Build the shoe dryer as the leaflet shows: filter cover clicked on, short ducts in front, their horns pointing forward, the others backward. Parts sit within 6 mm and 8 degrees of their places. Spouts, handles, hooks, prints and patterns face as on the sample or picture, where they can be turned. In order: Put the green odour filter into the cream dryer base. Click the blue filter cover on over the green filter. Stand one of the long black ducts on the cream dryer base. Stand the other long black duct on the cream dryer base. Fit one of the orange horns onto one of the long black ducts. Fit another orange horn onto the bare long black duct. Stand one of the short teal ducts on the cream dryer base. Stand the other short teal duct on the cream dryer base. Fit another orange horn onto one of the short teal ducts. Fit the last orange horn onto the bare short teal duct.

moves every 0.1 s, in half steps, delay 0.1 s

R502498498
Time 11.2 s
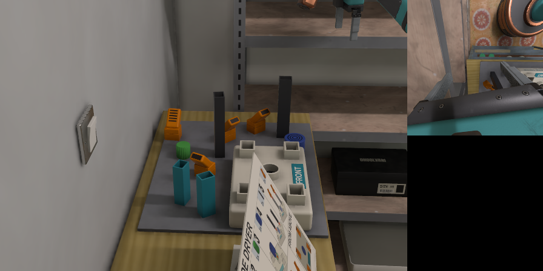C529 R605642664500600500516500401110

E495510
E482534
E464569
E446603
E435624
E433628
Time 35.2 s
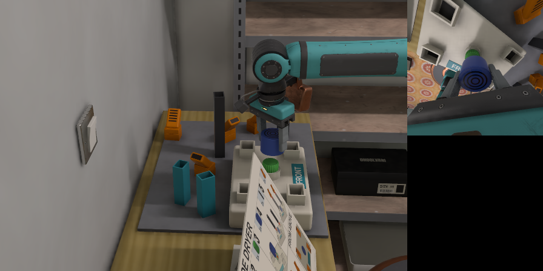C529 R541679560507600507435500576060

R500524497
R503516500
hold
hold
hold
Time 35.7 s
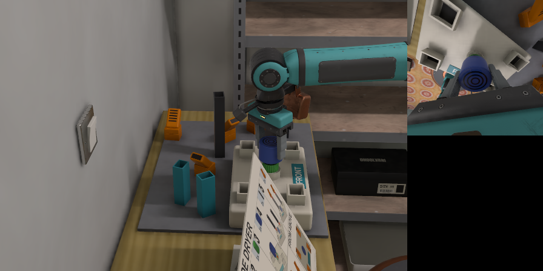C529 R540683559507600506435500576060

hold
R501502498
R501506498
R501512498
R501514498
R501514498
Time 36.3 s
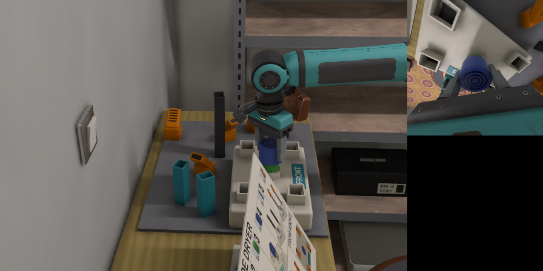C529 R540685558507600506435500576060

R503514500
R503518500
R502524501
R502526501
R502528501
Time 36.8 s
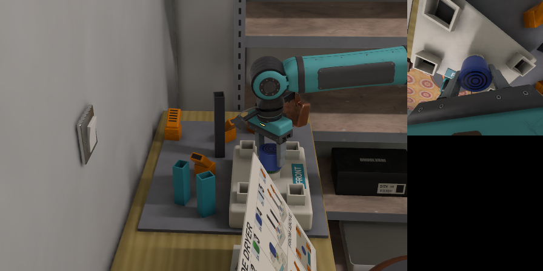C529 R540690559507600506435500576060

R503528500
R503528500
R501528498
R501528498
R501528498
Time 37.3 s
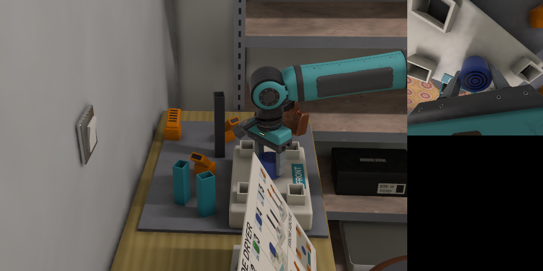C529 R540696559507600506435500576060

R503528500
R503538500
R501546498
R501548498
hold
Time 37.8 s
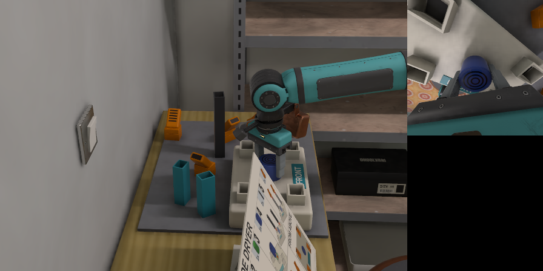C529 R540697559506600506435499576060

hold
R501532498500498500505
R500518500
R500508500
R500502500
R501498498
R501494498
hold
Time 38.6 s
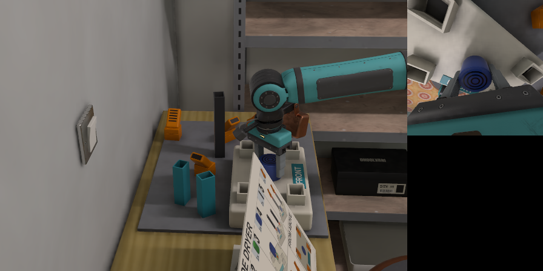C529 R540697559506600506435500576060

hold
R501494498500500500519
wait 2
R502496501
R502496501
R502488501
